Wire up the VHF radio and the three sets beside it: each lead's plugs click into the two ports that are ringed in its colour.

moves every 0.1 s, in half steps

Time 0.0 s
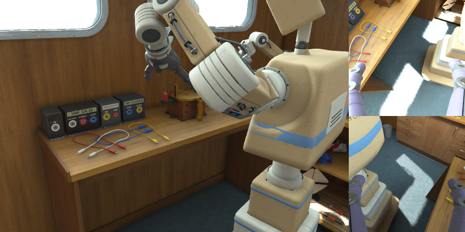C520 R567561550462544419408489537126t500426646i500574647e645554604 L499544447519571568592511463126t500575646i500426647e523522366

R504498499 L504498499
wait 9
R502494499 L502492499
R502484499e493490498 L502482499e494488502
R504470499e491480497 L504472501e490478501
R504458499e492466496 L504460501e490466501
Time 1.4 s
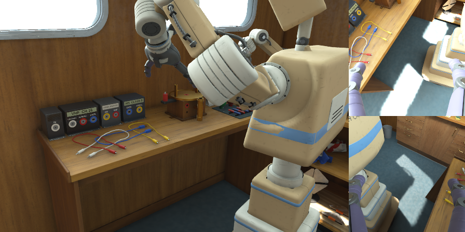C520 R567557550462544419408489537126t500426646i500574647e644551603 L499540447519571568592511463126t500575646i500426647e522519366

R504450499e492458496 L504448499e493456504
R503442501e489454497 L502440499e497448505
R503450501e491460499 L502450499e499452503
R502456499e495462497 L504456501e496460501
R504458499e495462497 L504456499e496462501
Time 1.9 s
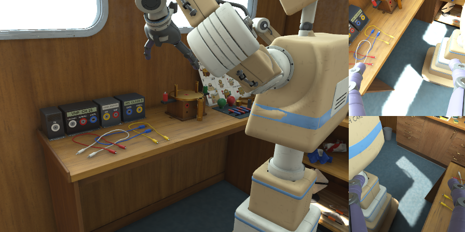C520 R567544550462544419408489537126t500426646i500574647e642540603 L499527447519571568592511463126t500575646i500426647e522507366

R504460499e495462497 L504460499e496462501
R502458499e495460497 L502458499e496460501
R502456499e496460499 L503456501e496460501
R504460499e496464499 L504458501e496462501
R504460499e496464499 L504458499e496462501
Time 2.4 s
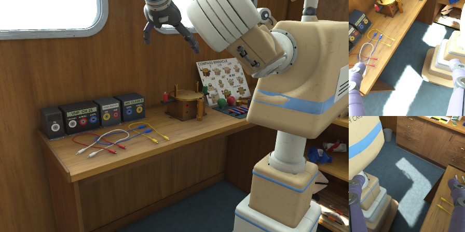C520 R567533550462544419408489537126t500426646i500574647e641530602 L499516447519571568592511463126t500575646i500426647e521496367

R504460501e496462499 L504460499e496464501
R504462501e496466499 L504464499e494466502
R502464499e495466497 L504464501e494468500
R502474499e497472497 L503472501e489476499
R504484499 L502484499e490488501
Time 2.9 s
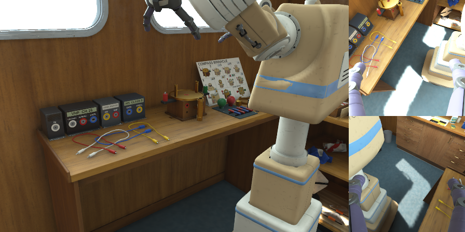C520 R567525550462544419408489537126t500426646i500574647e641521602 L498508447519571568592511463126t500575646i500426647e519488367

hold
hold
hold
hold
hold
B502501496
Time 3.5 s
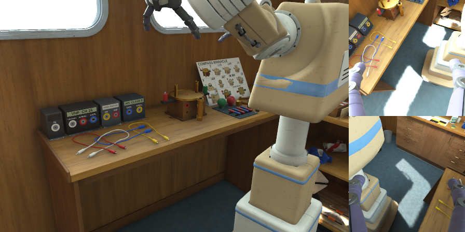C520 R567525550462544419408489537126t500426646i500574647e641521602 L498508447519571568592511463126t500575646i500426647e519488367

B506504487
B511508475
B517511463
B523514451
B527516442
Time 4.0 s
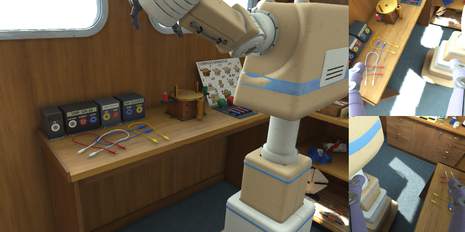C520 R568525556452544424413489549126t500426646i500574647e646521599 L486508464527571565587511452126t500575646i500426647e499487379

B531518435
B534520429
B536521424
B536521423
B537522421
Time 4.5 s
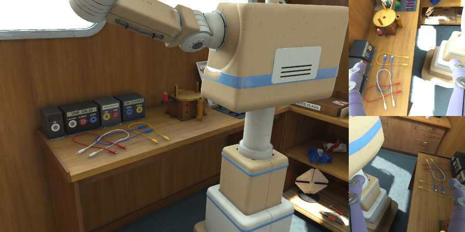C520 R570525570433544440430489570126t500426646i500574647e657521590 L466508503544571555570511430126t500575646i500426647e457487416

B535521424
B534520427
B531518435
B527517443
B523515450
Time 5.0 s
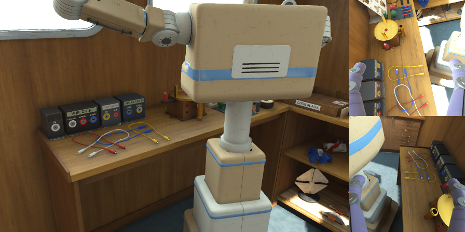C520 R576525581420544458449489585126t500426646i500574647e666521578 L459508541556571542551511415126t500575646i500426647e428488461

B518511461
B513507473
B506504486
hold
hold
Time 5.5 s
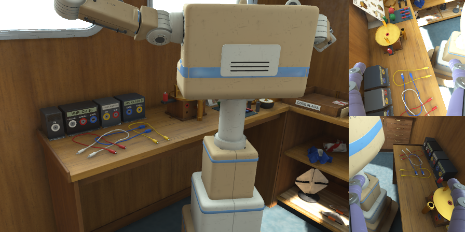C520 R578525583418544464455489589126t500426646i500574647e668521574 L459507552559571538545511411126t500575646i500426647e421488478

hold
hold
hold
hold
hold
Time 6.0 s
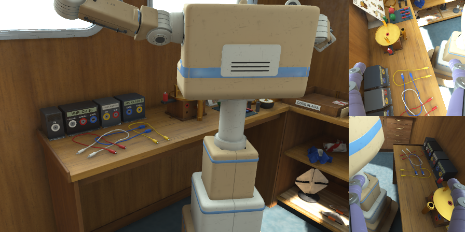C520 R578525583418544464455489589126t500426646i500574647e667521574 L459508552559571538545511411126t500575646i500426647e421488478

hold
L501506497497496499500t500488500i500512500
L498518501496492499500e497510499
L493536504493488498500t500490499i500511499e499516490
L489554504488482496500t500493499i500510499e502516480
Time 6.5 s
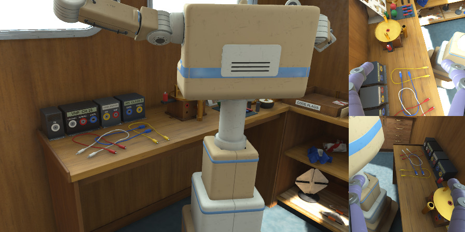C520 R578525583418544464455489589126t500426646i500574647e668521574 L457514553557572539551506414105t500562646i500440647e420490477

L485572501484476495500t500494500i500512500e507512470
L483584499480472496500t500494500i500513500e508508472
L479592494478472499500t500494500i500513498
L478596491475474502500t500493500i500512493
L476600485473476503500t500492500i500514486
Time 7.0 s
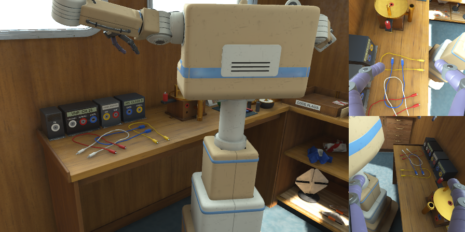C520 R578525583418544464455489589126t500426646i500574647e668521574 L452539553550578537570488430074t500551646i500460642e422493471

L474600479472480505500t500492500i500512487
L472598473473482509500t500492496i500511492
L471594470474484511500t500492492i500510497
L470594466473486513500t500491489i500506499
L467590465472488516500t500488488i500506499
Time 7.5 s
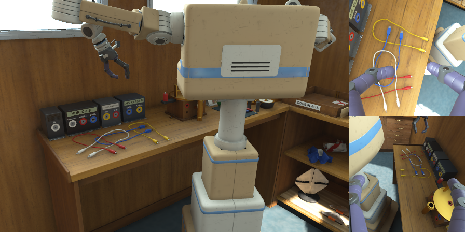C520 R578525583418544464455489589126t500426646i500574647e668521574 L443566545539589522581478445044t500536636i500476631e421493474

L466588461472490518500t500490492
L463588458473492520500t500492496
L460584456473494522500t500495499i500502500
L458580455474496523500t500495500
L453576453473498526500t500496500
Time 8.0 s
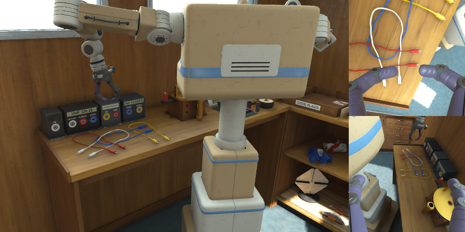C520 R578525583418544464455489589126t500426646i500574647e668521574 L431590533521598500588481456028t500524630i500479631e417498483

L449572454473500526500t500493498i500506497
L447564456475500527500t500499499i500503499
L445560455476502529500t500496498i500508497
L446556457476502529500t500501501i500497502
L447554461480504528500
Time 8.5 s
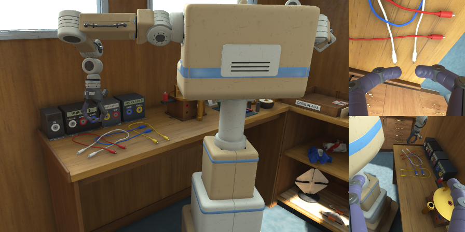C520 R578525583418544464455489589126t500426646i500574647e668521574 L415608521497597477590493458020t500520629i500484630e415509493

L456552468484504522500
L465554470487502519500
L478548478494502513500
L488542483i500499500
L494528489499500503500
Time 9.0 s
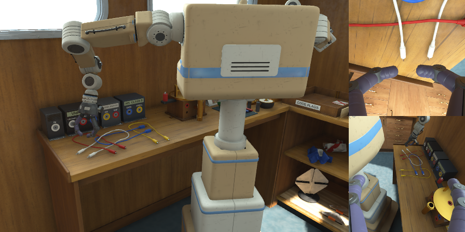C520 R578525583418544464455489589126t500426646i500574647e668521574 L407621514486594469590499457025t500521630i500480631e416518498

L498516494
L501508497
hold
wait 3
L504496499
L504494499
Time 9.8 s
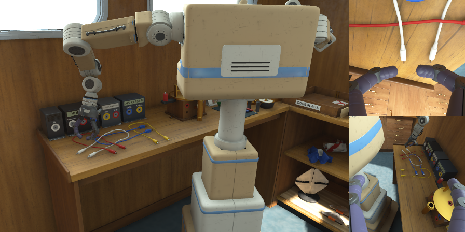C520 R578525583418544464455489589126t500426646i500574647e668521574 L407623514485594469590500457025t500521630i500479631e416520499

L504492499
hold
hold
hold
L501506496
L496516493
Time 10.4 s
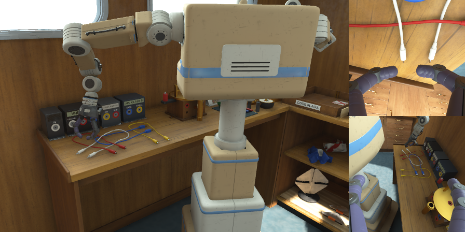C520 R578525583418544464455489589126t500426646i500574647e668521574 L407624514485594469590500457025t500521630i500479631e416520499

L491528491503502501500
L491536491
L491540491500502500500
L491534492
L496528495
